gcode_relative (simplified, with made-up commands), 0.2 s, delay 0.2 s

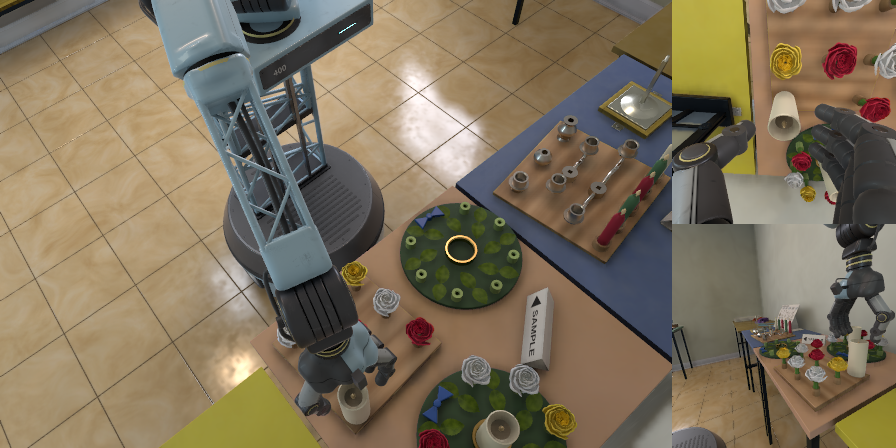R 787 -395 964, 10 0 -99, 0 100 0, 77, tips 0 -51 176, 30 49 178, 0 49 178, -30 49 178. Camera 999 -500 1825, -45 29 -84, 65 76 -9

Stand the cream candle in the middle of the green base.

G91 G1 X0.0 Y-0.7 Z-18.4 A0.0 B0.0 C0.0 S51.4
M100 (thumb) 0.0 6.9 0.0
M100 (index) 0.0 -6.8 0.0
M100 (middle) 0.0 -6.8 0.1
M100 (ring) 0.0 -6.8 0.1
